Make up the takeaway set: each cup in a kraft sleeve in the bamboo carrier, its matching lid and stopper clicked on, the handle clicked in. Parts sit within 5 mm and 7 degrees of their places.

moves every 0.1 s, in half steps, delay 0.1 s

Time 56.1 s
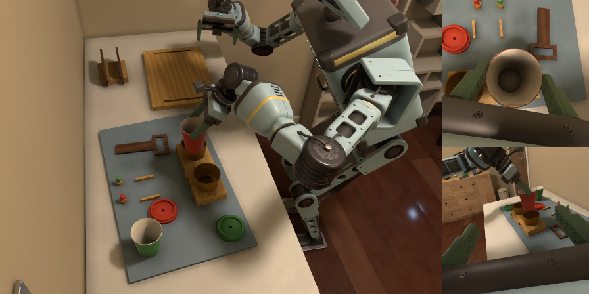C547 R507682547496506400400492504110e558732627 L489702463442582499498500600076e563666399

hold
L498502520
L497508537
L498530534
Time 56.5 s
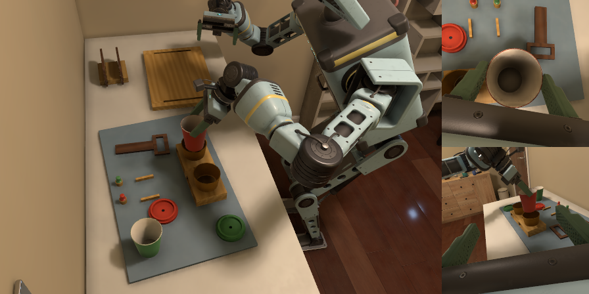C547 R507682547496506400400492504110e558732627 L489702466442582499498500600076e562666400

L498552520
L498564508
L499562503499500503500e500524500
L501554502
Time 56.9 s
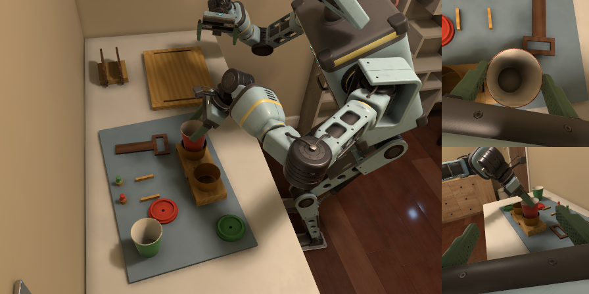C547 R507682547496506400400492504110e558732627 L489716470442581499498500600076e558672403

L502542499
L502536499
L499528498500500500516
L500516500
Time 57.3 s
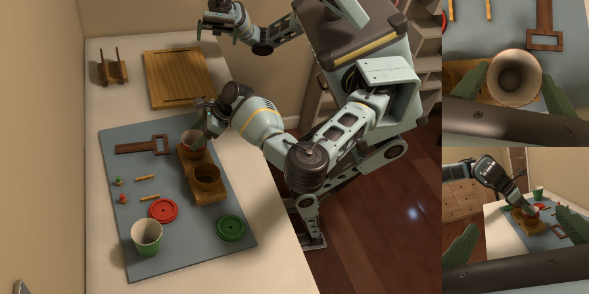C547 R507682547496506400400492504110e558732627 L489724470442581499498500600083e559676403

L500506500
hold
L500500500
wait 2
L500478500
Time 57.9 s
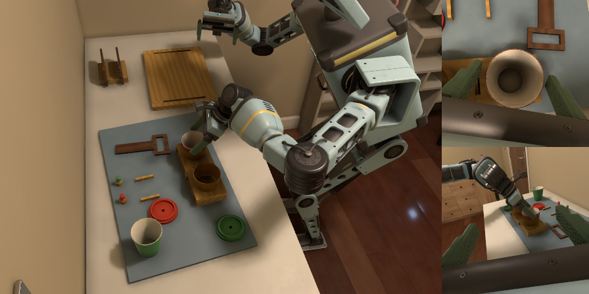C547 R507682547496506400400492504110e558732627 L489724470442581499498500600092e559676403

L497458492
L488458462500494500500
L477466429500488500500e527478476
L469482406500486500500e536484470
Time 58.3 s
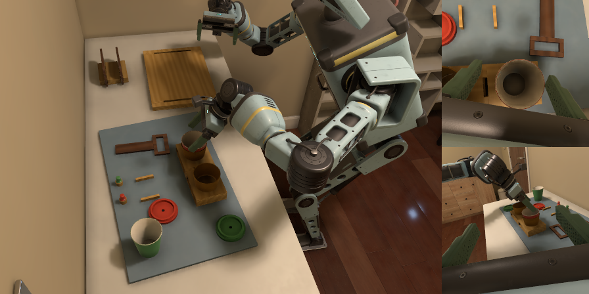C547 R507682547496506400400492504110e558732627 L486716462442581496493500600092e562672400

L466492396500484500503e537494472
L465498395499484503500e533500477
L464498393499484503500e531500478
L465500392498482501500e524500485
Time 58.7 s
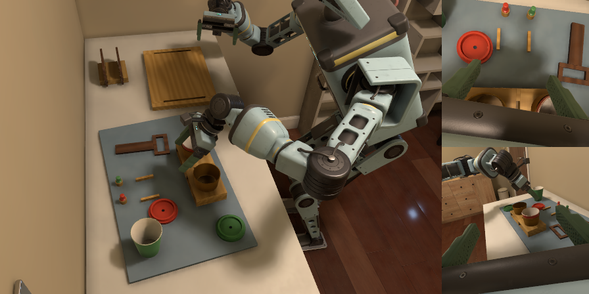C547 R507682547496506400400493504110e558732627 L479715439442581489481500598095e569671394

L466496394498482501500e517496489
L466498394499484503500
L467500395501484502500
L465494395499482503500
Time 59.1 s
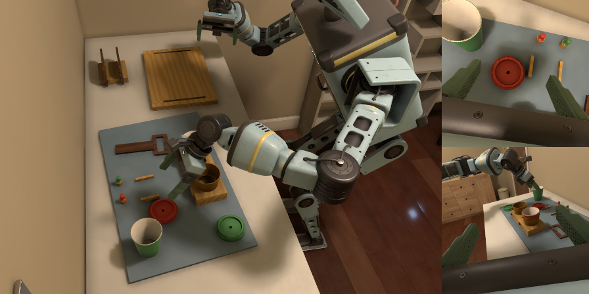C547 R507682547496506400400492504110e558732627 L471715415443580481469500595095e572671393

L466498396498484501500
L468500404498486501500
L473500415499486503500
L480500437499490503500
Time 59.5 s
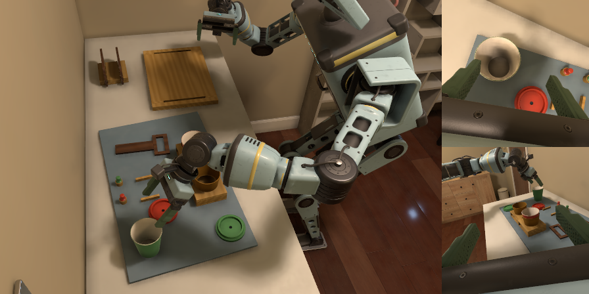C547 R507682547496506400400492504110e558732627 L464714394445579474458500591095e570672394

L487498461500494500500
L494498480500496500500
hold
hold
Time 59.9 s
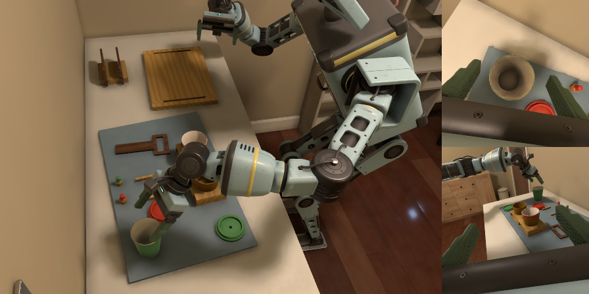C547 R507682547496506400400492504110e558732627 L462714388445579473455500589095e569672395

hold
L494518499e495498503
L492534498
L493540497
L496540498500500500496
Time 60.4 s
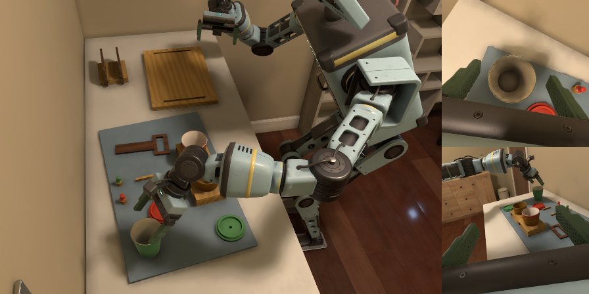C547 R507682547496506400400492504110e558732627 L461719388446579473455500589095e568673395

L499534498
L500528500
L500514500
L500504500
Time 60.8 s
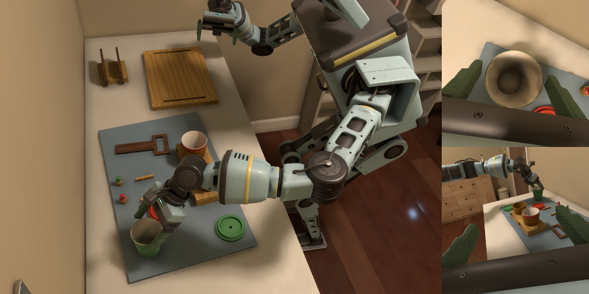C547 R507682547496506400400492504110e558732627 L461726388445579473455500589091e568676396

hold
L500500500500500500484
hold
hold
hold
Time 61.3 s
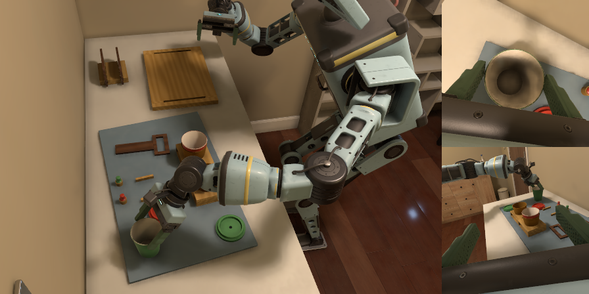C547 R507682547496506400400492504110e558732627 L461726388445579473455500589078e568676396

hold
hold
L504482507
L512464519500502500500
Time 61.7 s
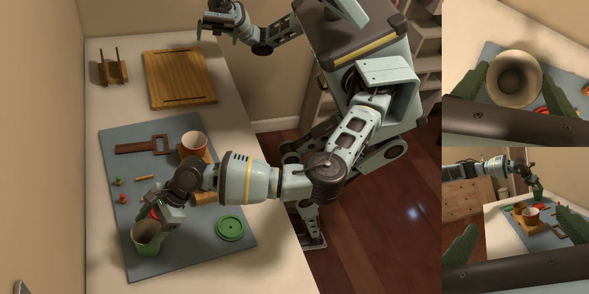C547 R507682547496506400400492504110e558732627 L461724388445579473455500589076e568675396

L524450539500506500500
L537444559500510500500
L545440571500512500500
L547440579500512500500
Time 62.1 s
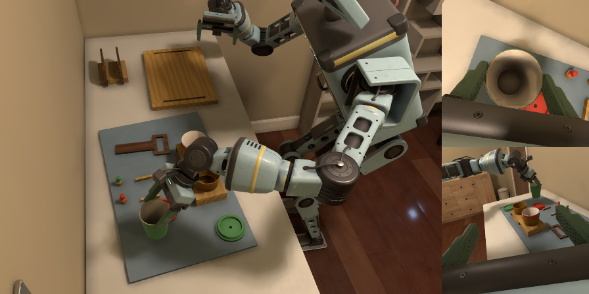C547 R507682547496506400400492504110e558732627 L467714398444579476460500592076e572672393

L549446582500512500500
L553452587500512500500e518478491
L555466591501512497500e515478493
L557478591501514497500
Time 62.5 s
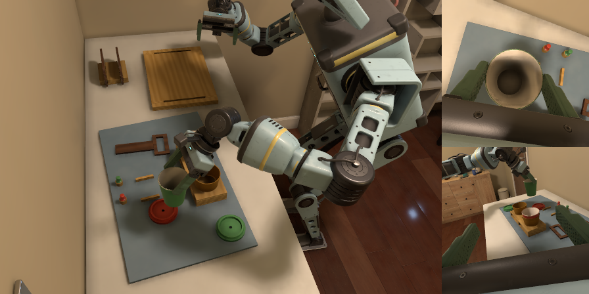C547 R507682547496506400400492504110e558732627 L480702419441579481470500595076e578667390

L553492587500512500500
L546502577500510500500
L536506560502508499500
L523506537502506499500
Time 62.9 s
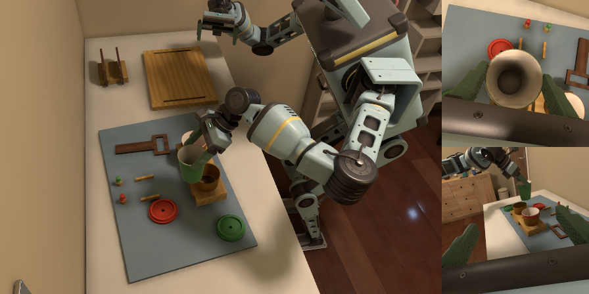C547 R507682547496506400400492504110e558732627 L490701436440579486477500597076e579667390

L512504519
hold
hold
hold
L519502504
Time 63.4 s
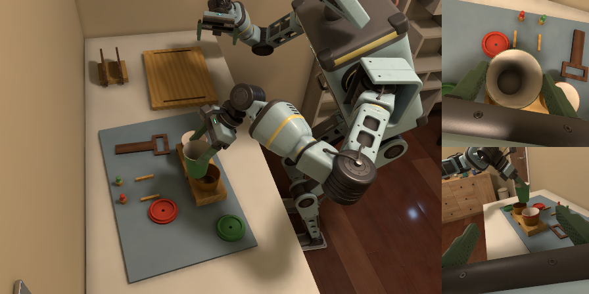C547 R507682547496506400400492504110e558732627 L492702438440579487478500598076e578667390

L539508509
L538530507
L524552504
L510564501
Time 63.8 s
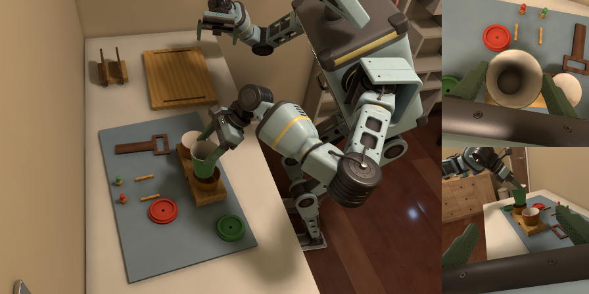C547 R507682547496506400400492504110e558732627 L498705439440579487479500598076e582668388

L503566501e503514498
L500556500
L500542500
L500538500
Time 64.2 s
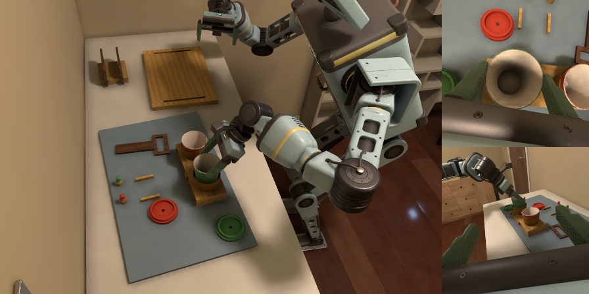C547 R507682547496506400400492504110e558732627 L499719440440579487479500598076e582673388

L500530500500500500516
L500516500
hold
hold
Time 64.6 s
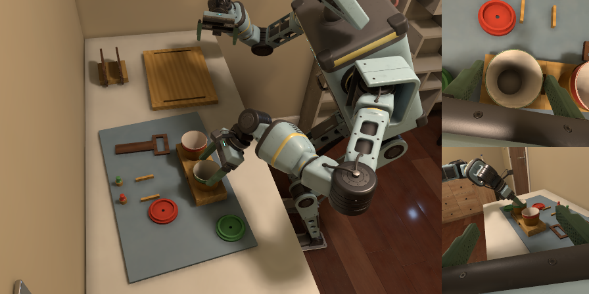C547 R507682547496506400400492504110e558732627 L499724440440579487479500598092e582674388

hold
hold
L501482497
L503462493500498500500
L516458469501488497500
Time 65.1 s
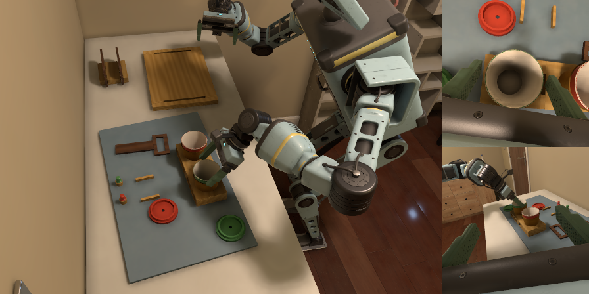C547 R507682547496506400400492504110e558732627 L499722439440579487478500598092e583673388

L530468439501478494500
L541484415503472493500
L548500406503468493497
L546522407503468493500
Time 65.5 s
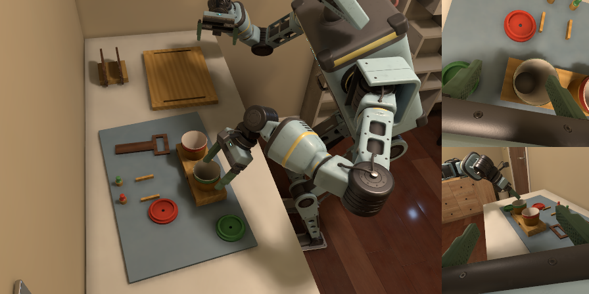C547 R507682547496506400400492504110e558732627 L506716425446582479462499592091e595672384

L543542414501472494500
L535556431500484496500
L525560449
L514548470
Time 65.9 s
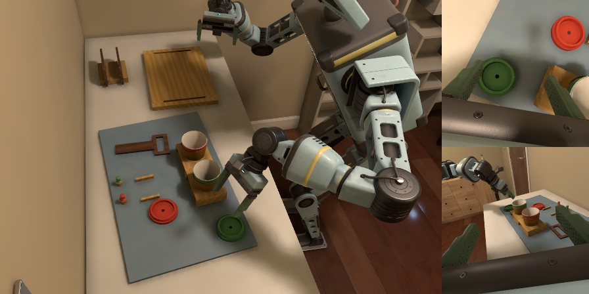C547 R507682547496506400400492504110e558732627 L515726408454584471447500585089e606673382

L508534483
L503518493
hold
hold
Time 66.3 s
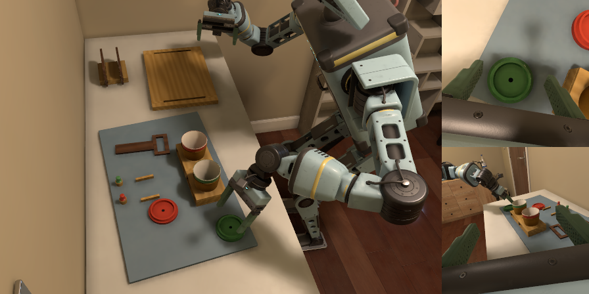C547 R507682547496506400400492504110e558732627 L517733405454584471447500585089e608673382

hold
hold
L500514500500500500493
L500530500500500500492
L502538499
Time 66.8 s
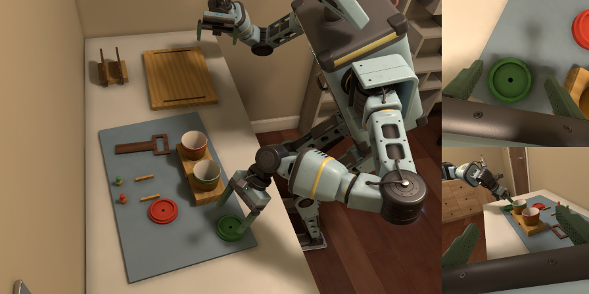C547 R507682547496506400400492504110e558732627 L516735405453584471447500585081e607674382

L502536499
L500530500e493500500
L500524500
L500512500
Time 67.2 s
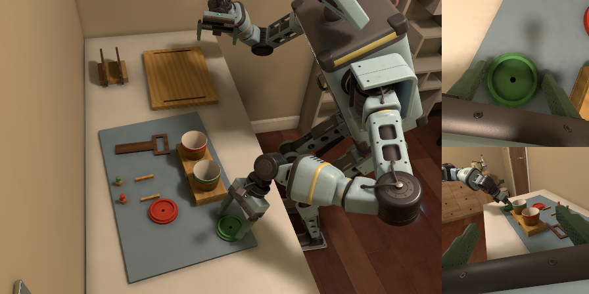C547 R507682547496506400400492504110e558732627 L517741405454584471447500585081e606675382

L500506500
hold
L500500500500500500490
hold
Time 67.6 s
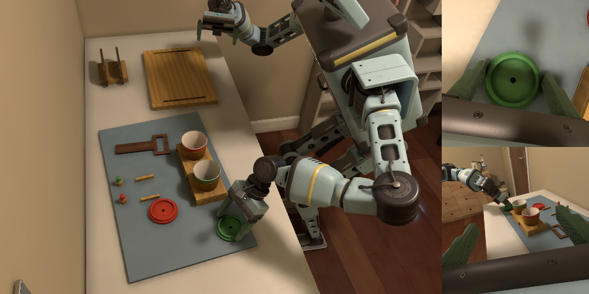C547 R507682547496506400400492504110e558732627 L517743405454584471447500585080e606675382

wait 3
L500500500500500500496
hold
hold
L499480503
L497458507
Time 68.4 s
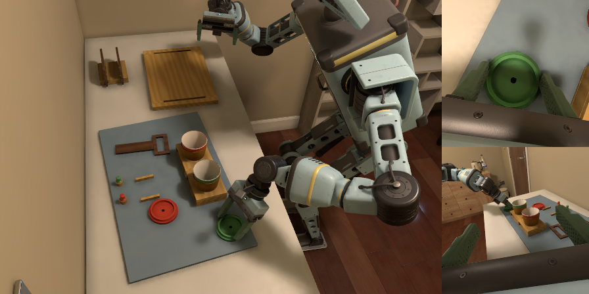C547 R507682547496506400400492504110e558732627 L517743405454584471447500585073e606675382

L489438521500504500500
L482426539500508500500
L477418554500512500500
L474416561500514500500
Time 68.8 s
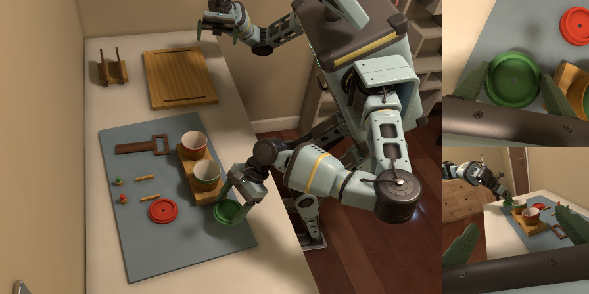C547 R507682547496506400400492504110e558732627 L513726413452584474452500588073e603673382

L472420565502514499500e449478509
L471428570502514499500e439478515
L466442581500514500500e427484520
L461464588500514500500e417486529
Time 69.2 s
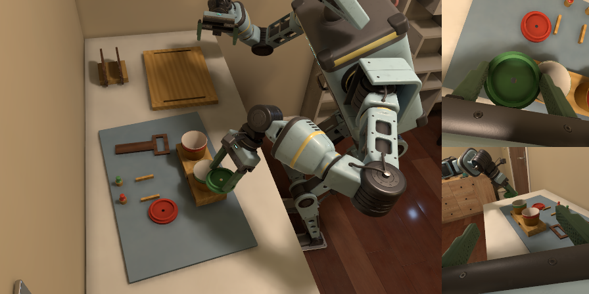C547 R507682547496506400400492504110e558732627 L507710428449584479462500593073e589669385

L461490588500514500500
L465508579500514500500
L476516555501510502500
L485514536
